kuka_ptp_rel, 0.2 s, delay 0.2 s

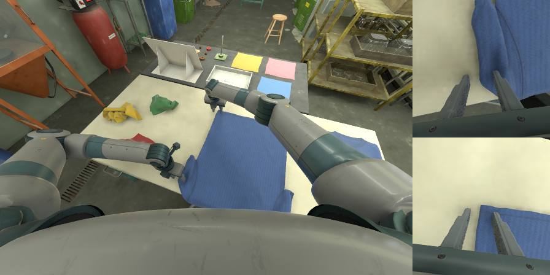R joints 66 4 -88 45 54 -70 69, 790 -79 841, 26 -17 -95, -34 -94 8, 44. L joints 54 43 -101 132 48 -76 74, 325 145 841, -5 -12 -99, -34 -93 13, 47. Torso joints 849. Base. Head 0 58. Camera 125 2 1559, 53 0 -85, 0 -100 0

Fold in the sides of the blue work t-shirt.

R: PTP_REL {A1 0.02, A2 0.09, A3 -0.07, A4 -0.05, A5 -0.03, A6 -0.37, A7 -0.21}
R: GRIP(38.1)
L: PTP_REL {A1 -0.08, A2 -0.54, A3 0.16, A4 -0.12, A5 0.28, A6 -0.16, A7 0.28}
L: GRIP(42.0)
